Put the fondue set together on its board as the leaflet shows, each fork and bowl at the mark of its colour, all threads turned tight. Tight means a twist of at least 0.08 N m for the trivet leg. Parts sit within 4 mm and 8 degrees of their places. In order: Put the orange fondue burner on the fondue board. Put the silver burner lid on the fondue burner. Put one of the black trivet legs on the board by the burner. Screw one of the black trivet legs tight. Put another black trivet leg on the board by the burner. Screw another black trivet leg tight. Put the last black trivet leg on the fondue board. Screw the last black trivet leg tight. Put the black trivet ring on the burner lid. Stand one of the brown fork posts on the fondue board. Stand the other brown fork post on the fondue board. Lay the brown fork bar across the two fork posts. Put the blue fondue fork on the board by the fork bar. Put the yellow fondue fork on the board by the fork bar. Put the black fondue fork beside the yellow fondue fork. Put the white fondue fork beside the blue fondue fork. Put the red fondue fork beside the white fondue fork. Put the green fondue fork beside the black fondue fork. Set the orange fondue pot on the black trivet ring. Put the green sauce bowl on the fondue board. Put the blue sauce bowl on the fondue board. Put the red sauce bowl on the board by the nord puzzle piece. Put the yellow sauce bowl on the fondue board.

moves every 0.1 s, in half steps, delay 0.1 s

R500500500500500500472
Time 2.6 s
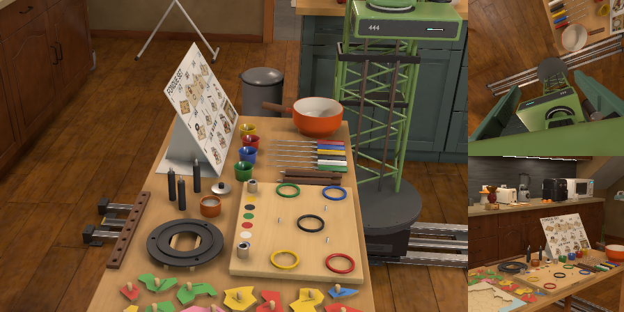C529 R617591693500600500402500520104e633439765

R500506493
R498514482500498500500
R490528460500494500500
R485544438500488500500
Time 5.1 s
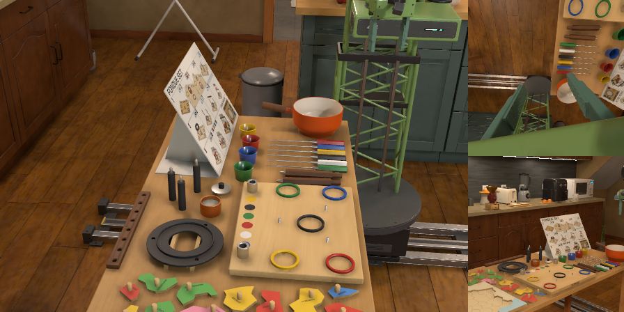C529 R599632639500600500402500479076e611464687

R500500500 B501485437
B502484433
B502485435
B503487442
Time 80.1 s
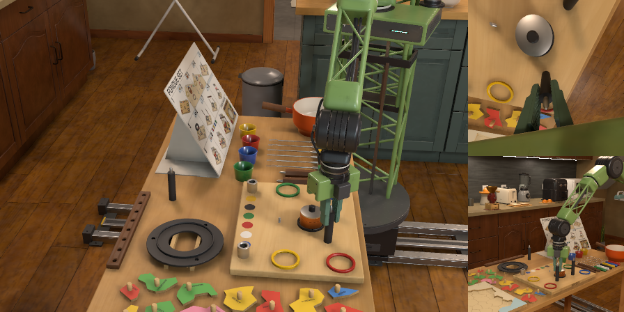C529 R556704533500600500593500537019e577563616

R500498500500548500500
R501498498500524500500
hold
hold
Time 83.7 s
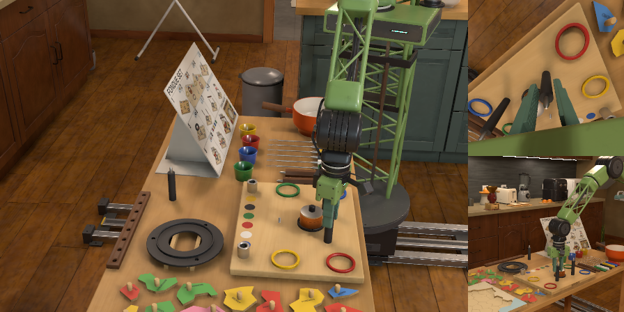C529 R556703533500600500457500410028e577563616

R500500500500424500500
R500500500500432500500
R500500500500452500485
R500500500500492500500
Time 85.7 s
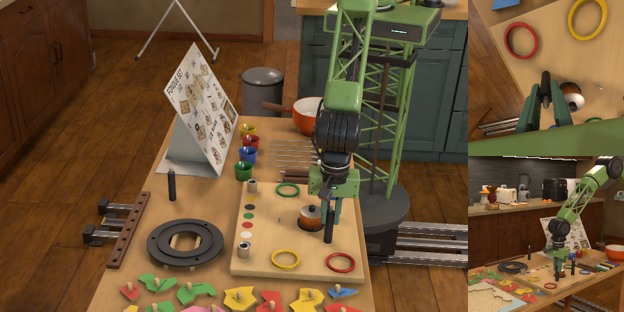C529 R556703533500600500402500519018e577563616

R502498501500580500500
R502498501500580500500
R502498501500580500500
R502498501500578500500
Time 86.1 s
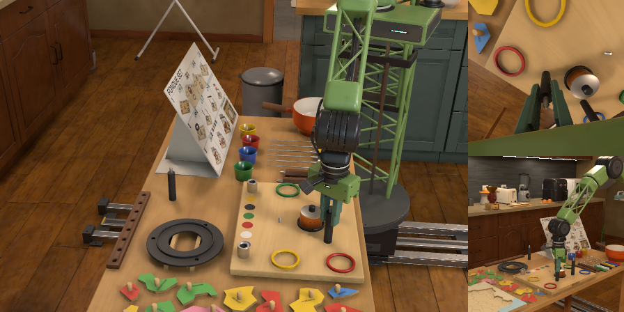C529 R556704533500600500430500572018e577563616

R502498501500578500500
R502498501500580500500
R502498501500580500500
R502498501500580500500
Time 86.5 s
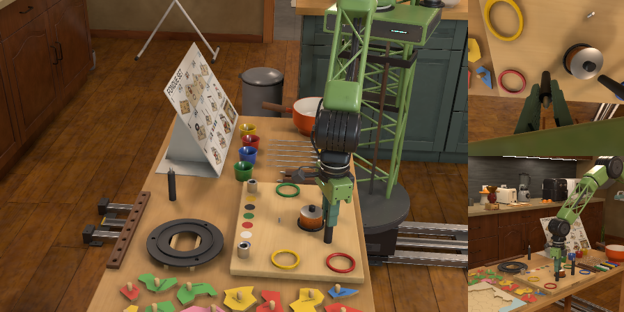C529 R556704533500600500483500599018e577563616

R502498501500580500500
R502498501500578500500
R503498499500578500500
R503498499500580500500
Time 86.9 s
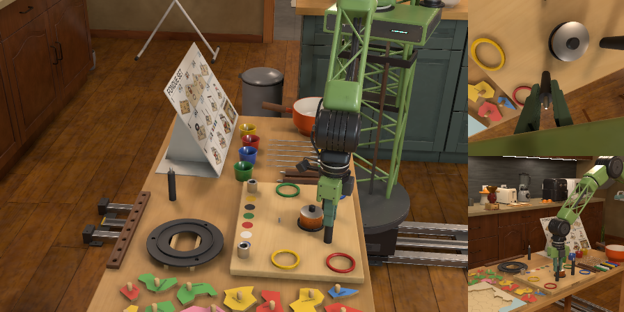C529 R556704533500600500542500591018e577563616

R503498499500580500500
R501498498500580500500
R501498498500580500500
R501498498500574500500
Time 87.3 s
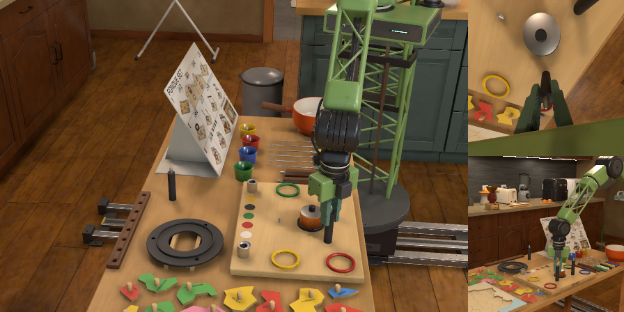C529 R556704533500600500586500550018e577563616

R501498498500566500500
R501498498500548500500
R501498498500522500500
R501498498500506500500
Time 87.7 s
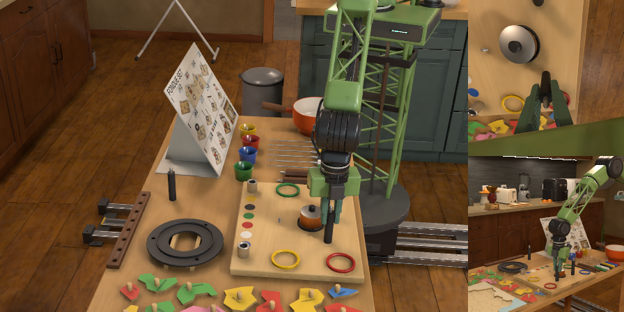C529 R556704533500600500600500505018e577563616

hold
hold
R501498498500482500510
R501498498500462500509
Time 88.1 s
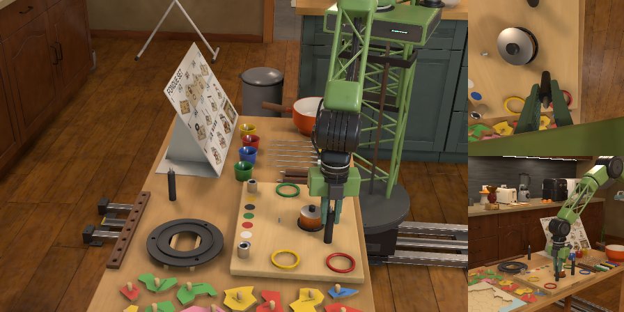C529 R556704533500600500600500501018e577563616

R501498498500442500500
R500500500500428500500
R500500500500420500500
R500500500500420500500
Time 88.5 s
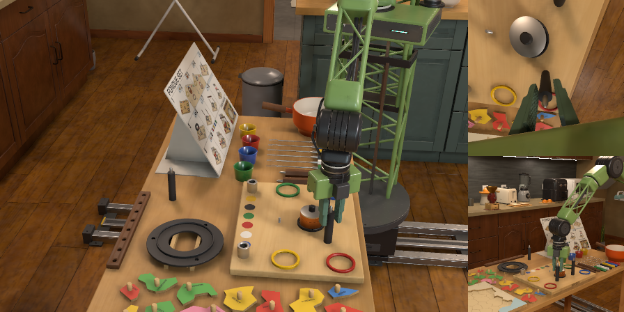C529 R556703533500600500591500541028e577563616

R500500500500420500500
R499500502500420500500
R499500502500420500500
R500500500500420500500
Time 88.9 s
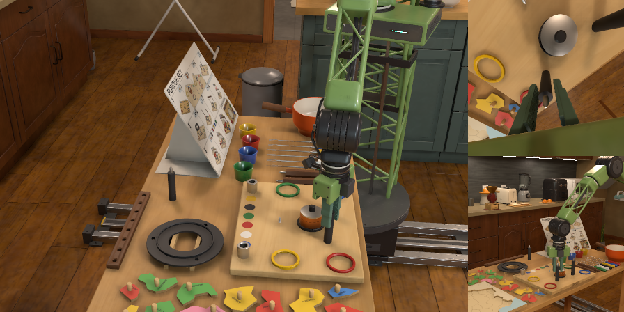C529 R556703533500600500551500586028e577563616

R500500500500420500500
R500500500500420500500
R500500500500422500500
R500500500500422500500
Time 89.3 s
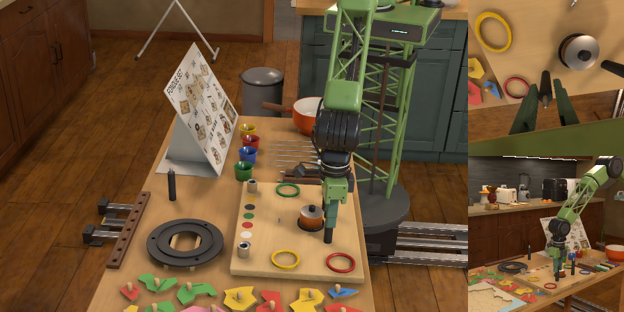C529 R556703533500600500493500600028e577562616

R500500500500420500500
R500500500500420500500
R500500500500420500500
R500500500500420500500
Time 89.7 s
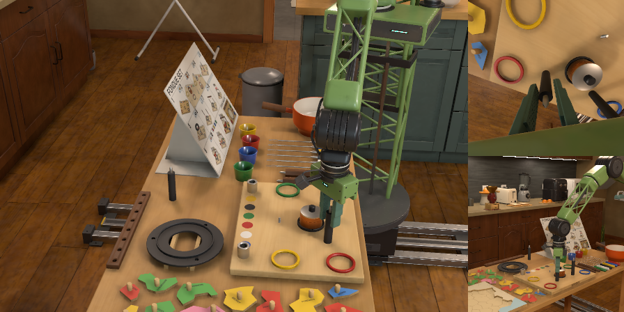C529 R556703533500600500438500578028e577563616

R500500500500420500500
R500500500500420500500
R500500500500420500500
R500500500500420500500
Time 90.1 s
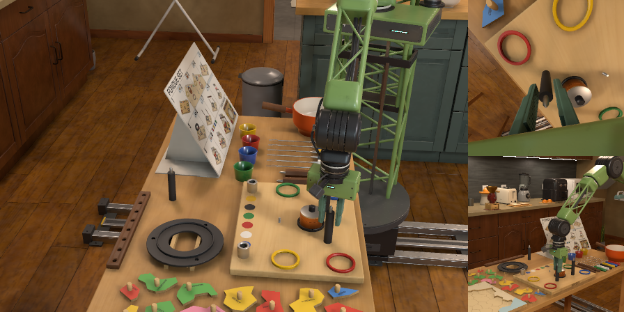C529 R556703533500600500404500528028e577563616

R500500500500420500500
R500500500500420500500
R500500500500422500500
R500500500500422500500
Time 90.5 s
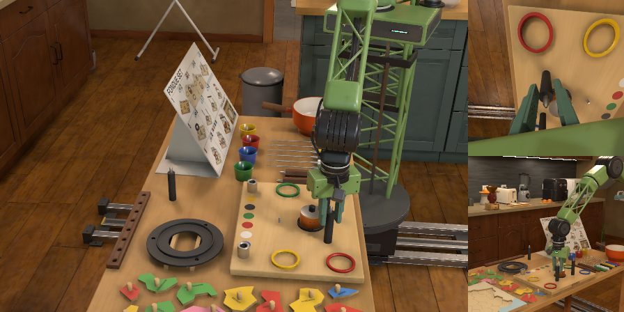C529 R556703533500600500405500468028e577563616

R500500500500420500500
R500498500499420502500
R500500500499420502500
R500500500500420500500
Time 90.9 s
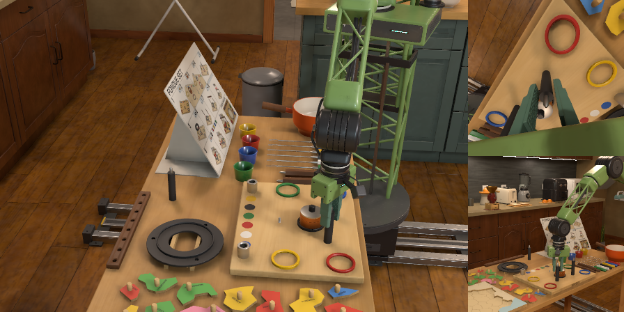C529 R556703533500600500440500420028e577563616

R500502500500420500500
R500500500500420500500
R500500500500420500500
R500500500500420500500
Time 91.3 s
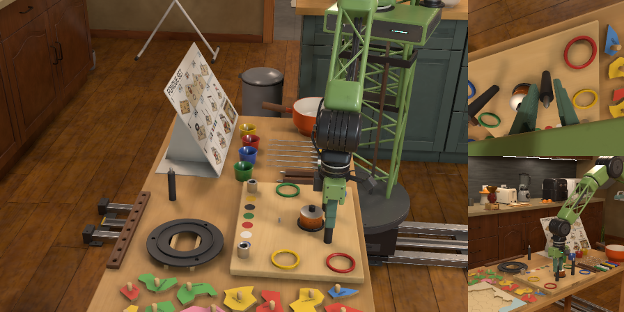C529 R556703533500600500496500400028e577563616

R500500500500420500500
R500498500500422500500
R500500500500422500500
R500500500500428500500
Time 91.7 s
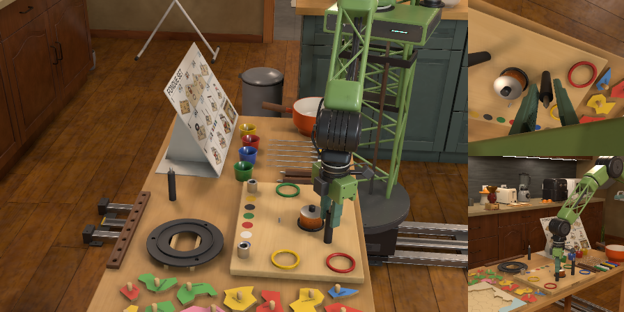C529 R556703533500600500554500416028e577562616

R500500500500440500472
R500500500500474500500
R500500500500516500500
R500500500500550500500
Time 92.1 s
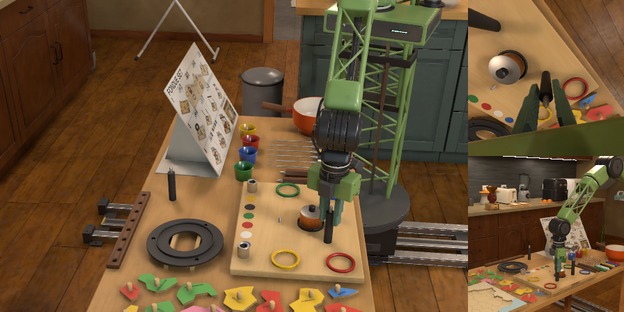C529 R556703533500600500583500444020e577562616

R500500500500570500500
R500500500500578500500
R500500500500578500500
R500500500500578500500
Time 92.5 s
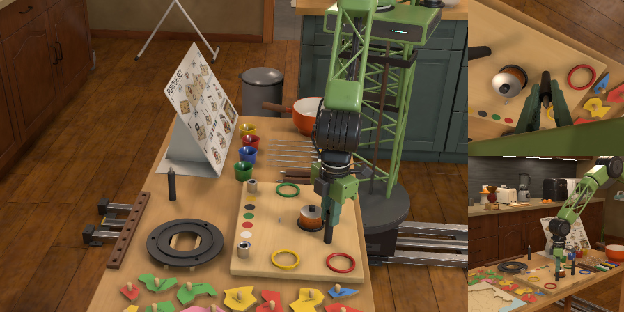C529 R556703533500600500548500412018e577562616

R500500500500580500500
R500500500500580500500
R500500500500580500500
R500500500500580500500
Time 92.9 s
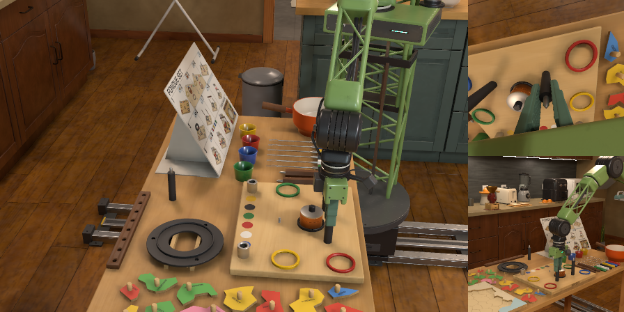C529 R556703533500600500490500400018e577563616

R500500500500578500500
R499500502500578500500
R499500502500580500500
R499500502500580500500
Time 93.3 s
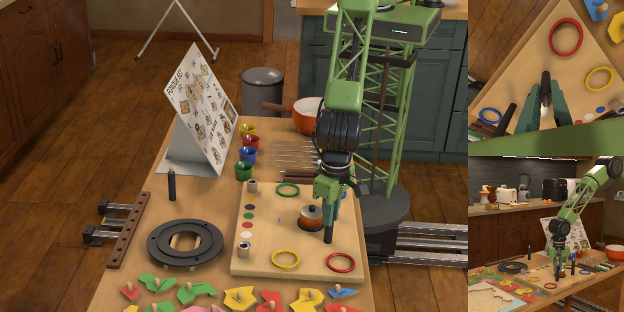C529 R556703533500600500436500423018e577563616

R500500500500580500500
R499500502500580500500
R499500502500578500500
R501500503500578500500
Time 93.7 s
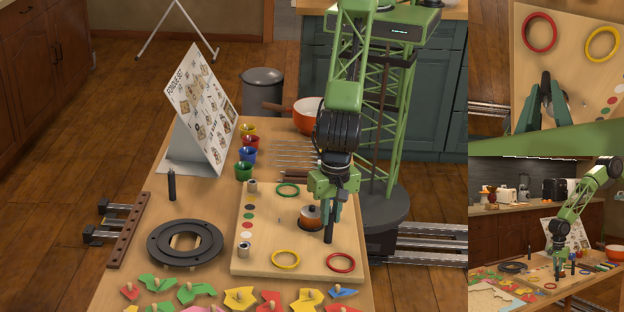C529 R556703533500600500403500474018e577563616

R502500501500580500500
R502500501500580500500
R501500503500580500500
R501500503500580500500
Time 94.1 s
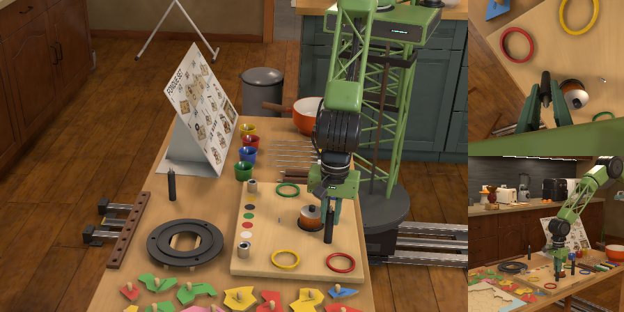C529 R556703533500600500406500533018e577563616

R502500501500578500500
R502500501500578500500
R502500501500580500500
R500500500500582500500
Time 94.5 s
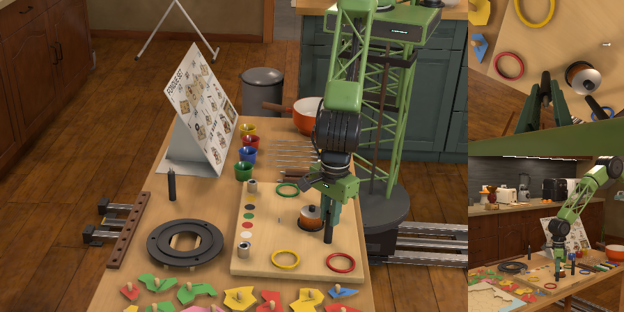C529 R556703533500600500440500580019e577563616

R500500500500582500500
R500500500500582500500
R500500500500582500500
R500500500500582500500
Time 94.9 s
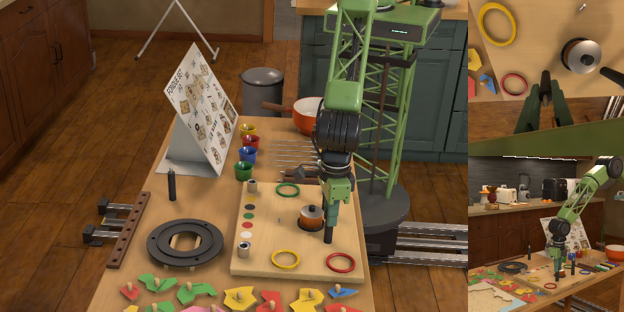C529 R556703533500600500496500600019e577563616

R500500500500582500500
R500500500500580500500
R499500502500572500500
R499500502500560500500
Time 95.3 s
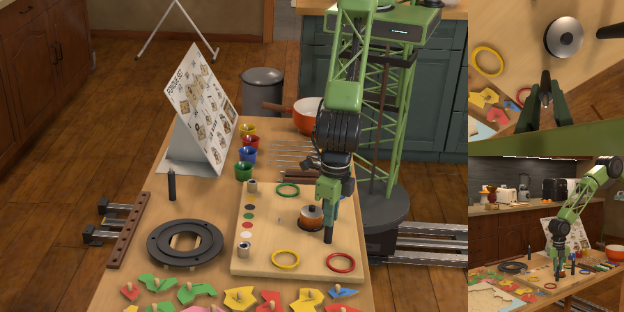C529 R556703533500600500553500585019e577563616

R499500502500536500500
R500498500500514500500
hold
hold
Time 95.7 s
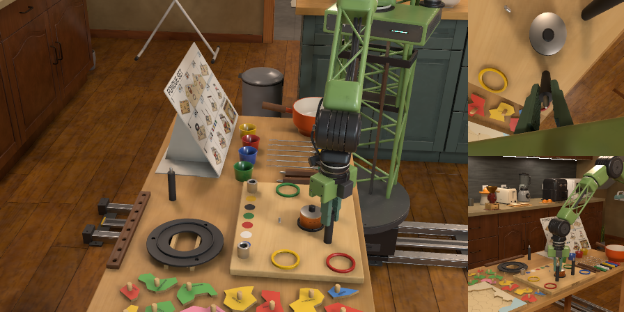C529 R556704533500600500575500567018e577563616

hold
hold
hold
R503496499
hold
hold
R500500500500500500500
hold
hold
hold
R500500500
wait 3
R500500500500500500511
hold
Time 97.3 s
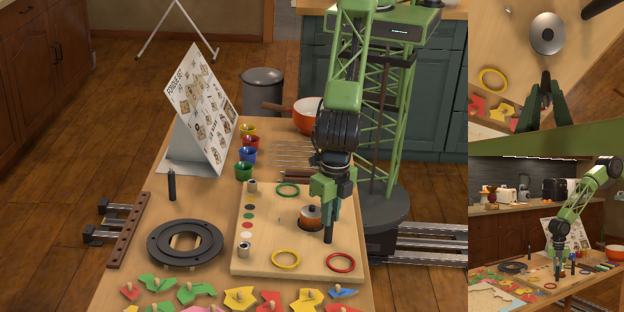C529 R556704533500600500575500567019e577563616

hold
hold
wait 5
R500502500500502500500
hold
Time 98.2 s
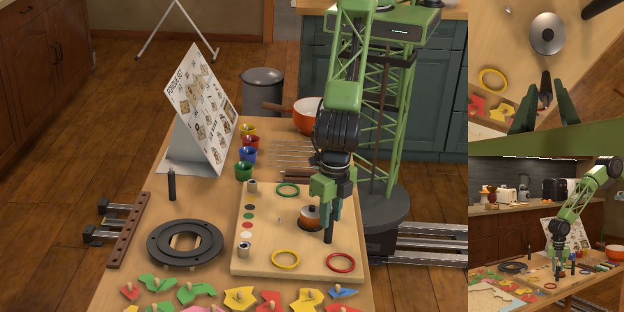C529 R556704533500600500575500566030e577563616

hold
hold
R500484500
R502468501
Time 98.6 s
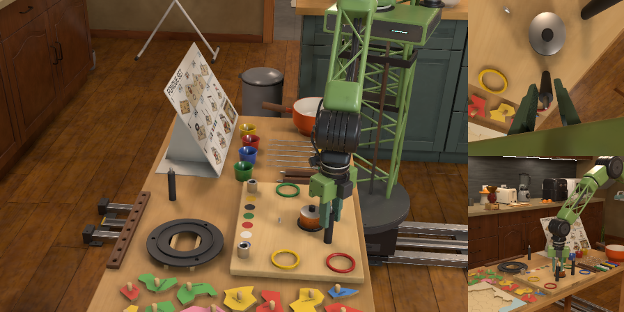C529 R556704533500600500575500566030e577563616

R502448501
R500440500
R494448501500498500500
R486466507500492500511
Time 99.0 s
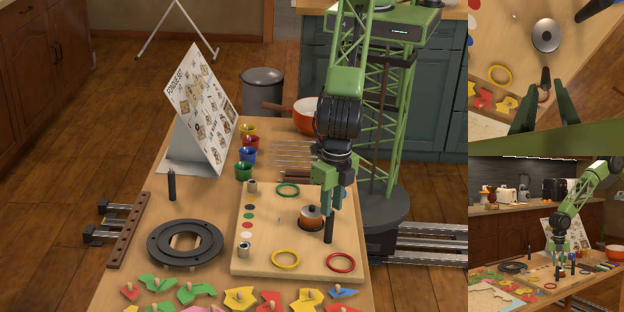C529 R556694533500600500575500566030e577555618

R465486513501480498500
R445496522501464498500
R433502530500446500500
R431504534500434500500
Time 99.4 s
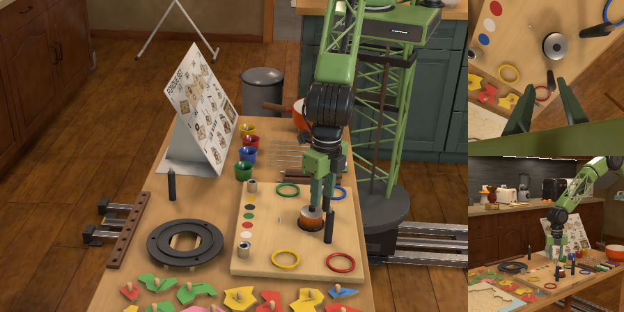C529 R549689536501600500564500577041e573552621

R434502531500428500500
R438504529500428500500
R445502526500428500500
R448502526500426500500
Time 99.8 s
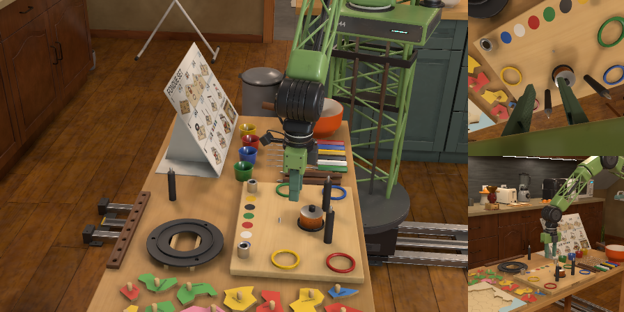C529 R534690543501600500517500599041e563550625

R449502527500426500500
R450502525500426500500
R450502525500426500500
R455502526500424500500
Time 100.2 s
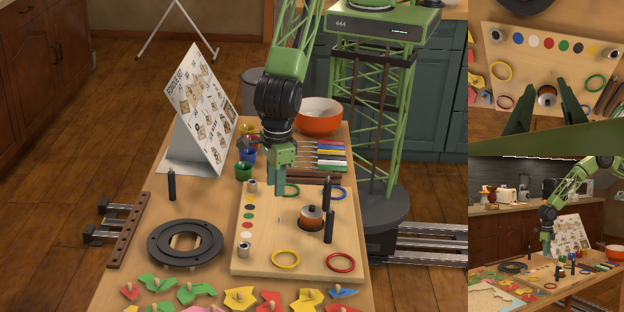C529 R523690549501600500462500592041e555550628

R455500526500424500500
R456500524499426502500
R456500524499426502500
R456500524500426500500
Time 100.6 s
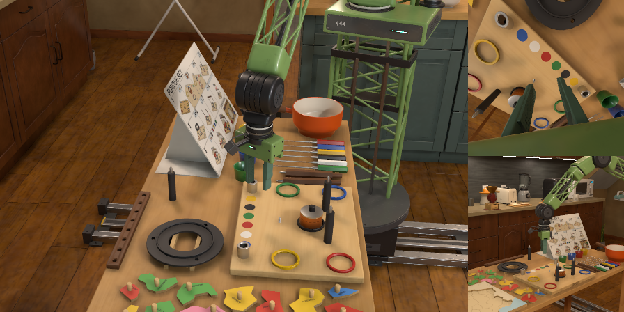C529 R513691554500600500418500557041e549549631

R456500524500426500500
R456500524500424500500
R455500526500424500500
R455500526500426500500
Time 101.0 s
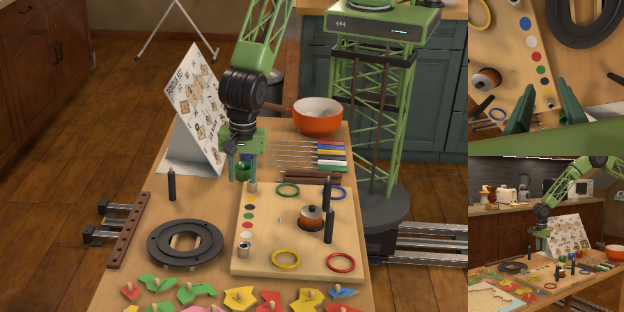C529 R503691560500600500400500504041e542549634

R457500527500426500500
R457498527500426500500
R455498526500426500500
R452500526500426500500
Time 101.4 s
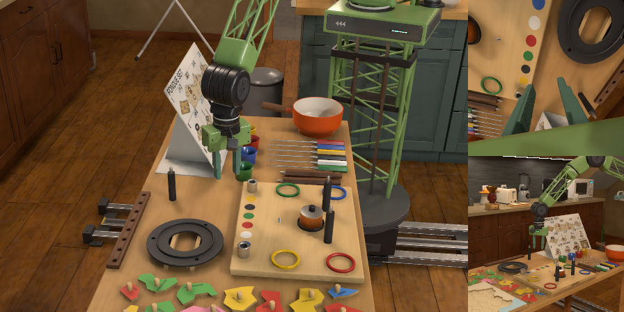C529 R494690565500600500414500450041e536548638

R451500528500426500500
R450500530500426500500
R447500530500426500500
R447500530499426502500
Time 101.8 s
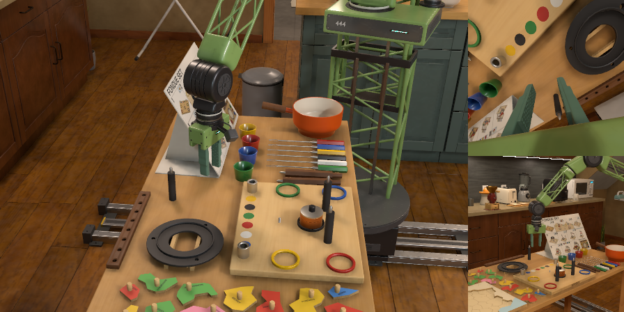C529 R483690572500600500454501411041e529549642

R444498531499426502500
R438498534500428500500
R433500538500430500500
R433502538500440500500
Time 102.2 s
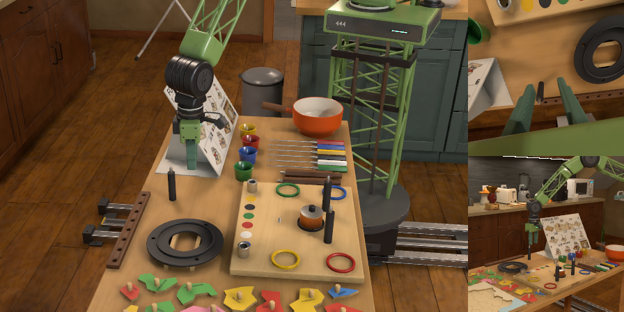C529 R470690578500600500508500400041e521549647

R439504535500454500500
R459514523500472500500
R482520510500488500500
R496516502
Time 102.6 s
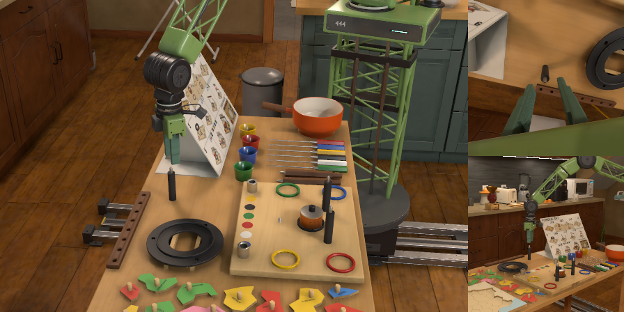C529 R458691586500600500542500409041e513552652

R500506500
hold
hold
hold
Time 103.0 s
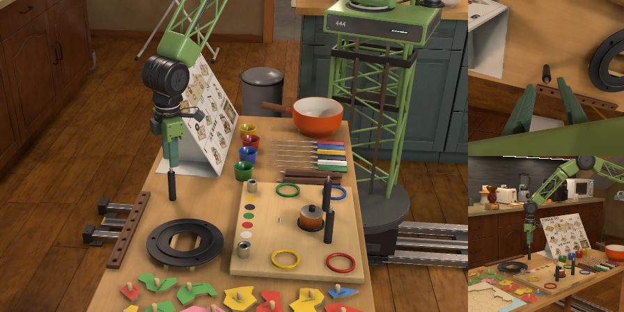C529 R457693586500600500543500410041e513554652

R500512500
R500526500
R500542500
R500550500
